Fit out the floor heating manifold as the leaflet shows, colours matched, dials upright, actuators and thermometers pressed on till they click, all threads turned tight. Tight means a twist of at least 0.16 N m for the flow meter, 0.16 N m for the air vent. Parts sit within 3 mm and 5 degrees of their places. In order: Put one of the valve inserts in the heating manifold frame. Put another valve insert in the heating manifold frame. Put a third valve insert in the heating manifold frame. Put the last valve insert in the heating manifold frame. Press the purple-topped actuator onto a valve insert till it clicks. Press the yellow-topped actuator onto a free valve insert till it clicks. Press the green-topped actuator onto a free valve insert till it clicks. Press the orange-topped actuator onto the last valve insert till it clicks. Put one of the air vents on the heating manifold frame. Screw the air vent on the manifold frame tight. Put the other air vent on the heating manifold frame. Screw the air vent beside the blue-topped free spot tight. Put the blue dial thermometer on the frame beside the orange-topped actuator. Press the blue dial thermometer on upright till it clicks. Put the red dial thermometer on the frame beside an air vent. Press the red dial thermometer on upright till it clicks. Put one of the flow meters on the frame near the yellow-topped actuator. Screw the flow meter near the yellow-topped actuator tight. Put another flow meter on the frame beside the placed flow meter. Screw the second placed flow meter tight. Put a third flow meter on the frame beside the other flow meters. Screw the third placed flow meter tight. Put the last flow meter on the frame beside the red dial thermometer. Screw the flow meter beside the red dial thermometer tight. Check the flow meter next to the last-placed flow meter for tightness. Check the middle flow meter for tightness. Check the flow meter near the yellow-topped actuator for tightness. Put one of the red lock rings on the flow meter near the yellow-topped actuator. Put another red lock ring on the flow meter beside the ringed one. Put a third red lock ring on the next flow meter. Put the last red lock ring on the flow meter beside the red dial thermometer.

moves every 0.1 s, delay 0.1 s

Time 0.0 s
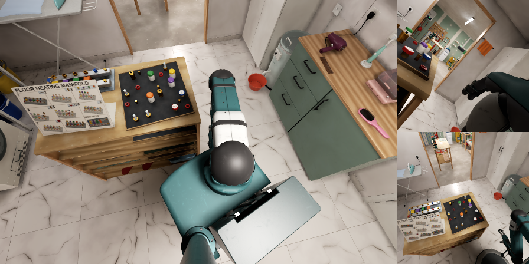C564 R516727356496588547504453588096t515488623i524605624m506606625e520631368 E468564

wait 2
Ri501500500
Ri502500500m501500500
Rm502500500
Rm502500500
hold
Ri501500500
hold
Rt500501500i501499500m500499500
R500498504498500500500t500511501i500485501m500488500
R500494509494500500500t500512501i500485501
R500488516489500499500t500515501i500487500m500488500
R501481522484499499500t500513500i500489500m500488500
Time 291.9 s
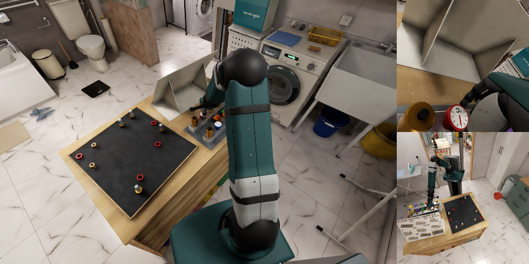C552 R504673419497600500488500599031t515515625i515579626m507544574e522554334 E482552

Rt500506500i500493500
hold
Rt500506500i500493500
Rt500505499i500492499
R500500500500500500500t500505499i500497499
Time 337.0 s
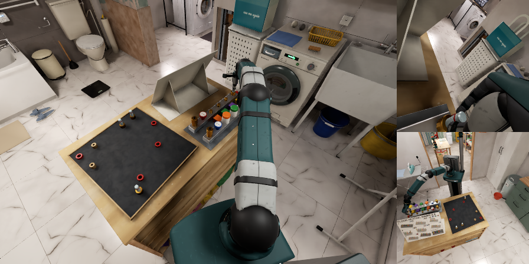C552 R550668471500600500511500599009t516529624i516562625m507545569e541592357 E482552

Rt489502500i510498500
Rt487506500i511495500
Rt492507500i507494500
Rt501510499i500491498
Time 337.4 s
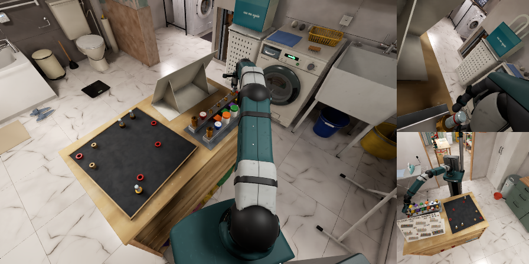C552 R551668471500600500511500599003t503533624i527558626m507545569e541592357 E482552

Rt509514498i494486496
Rt512515497i493484494
Rt513510498i495489496
Rt514510498
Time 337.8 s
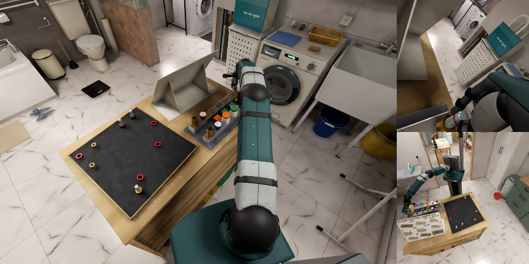C552 R550668471500600500511500599000t505537624i523554625m507545569e541592357 E482552

Rt514511497
Rt514513496i497488494
Rt513514495i496487494
Rt513515494i496486493
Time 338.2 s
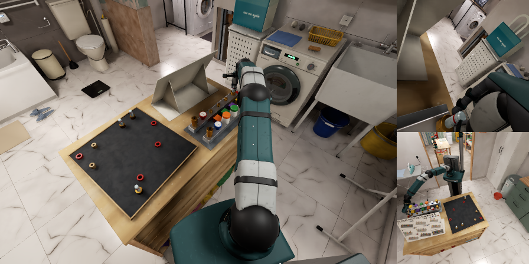C552 R550668471500600500511500599000t508535624i522556626m507545569e541592357 E482552

hold
Rt512517494
Ri501484494
Rt504499500i499502500
